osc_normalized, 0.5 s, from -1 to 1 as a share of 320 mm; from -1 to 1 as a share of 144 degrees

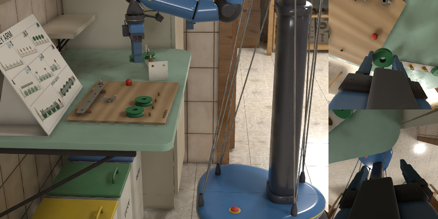R 271 -177 130, 0 0 -100, -4 -100 0, 94. L 446 223 99, 0 1 -100, 25 -97 -1, 55. Base. Camera 176 1997 597, 9 -93 -36, -100 -9 -2

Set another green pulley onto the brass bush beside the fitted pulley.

[0.000, 0.000, 0.000, 0.000, 0.000, 0.000, -1.00, -0.034, -0.443, 0.001, 0.000, 0.000, 0.000, -0.04, 0.000, 0.000, 0.000]
